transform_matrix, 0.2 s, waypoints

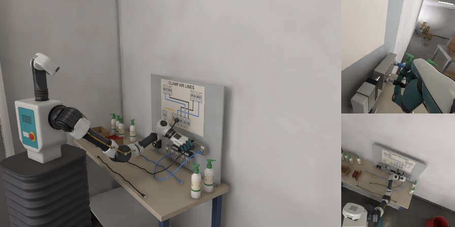R 556 -556 176, 36 -38 -85, -34 -90 26, 1, tips 17 35 106, 19 57 109, 6 45 62, -10 43 55, -22 42 51. Base. Camera -784 -1295 809, 81 53 -26, 55 -84 0
matrix: 0.869 -0.341 0.360 0.556 -0.198 -0.904 -0.378 -0.556 0.454 0.257 -0.853 0.176; gripper: 0.001; thumb: 0.017 0.035 0.106; index: 0.019 0.057 0.109; middle: 0.006 0.045 0.062; ring: -0.010 0.043 0.055; little: -0.022 0.042 0.051
base: 0.000 0.000 0.000

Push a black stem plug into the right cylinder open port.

matrix: 0.863 -0.343 0.369 0.558 -0.197 -0.904 -0.380 -0.555 0.464 0.255 -0.848 0.178; gripper: 0.000; thumb: 0.019 0.042 0.104; index: 0.020 0.048 0.104; middle: 0.006 0.045 0.063; ring: -0.010 0.043 0.056; little: -0.021 0.041 0.052
